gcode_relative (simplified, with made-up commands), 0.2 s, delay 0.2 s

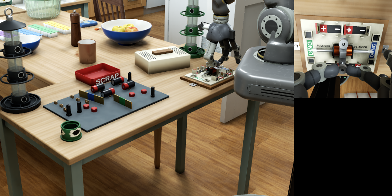R 304 -298 825, -2 -4 -100, -40 -91 4, 12, tips 0 -20 157, 30 95 176, 0 15 160, -30 95 176. Base. Camera -20 1280 1403, 34 -84 -42, -93 -37 1

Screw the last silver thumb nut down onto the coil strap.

G91 G1 X-0.1 Y0.4 Z-2.6 A0.0 B0.0 C0.0 S0.0
